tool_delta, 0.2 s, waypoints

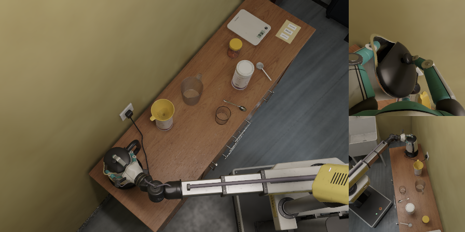R -284 1419 311, -76 24 60, 48 -41 77, 91, tips 0 -70 145, 1 6 146, -76 40 144. Camera 1721, -2 94 34, 100 2 0

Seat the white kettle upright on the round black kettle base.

R500500499500500500485t500544497i470477468m556470502
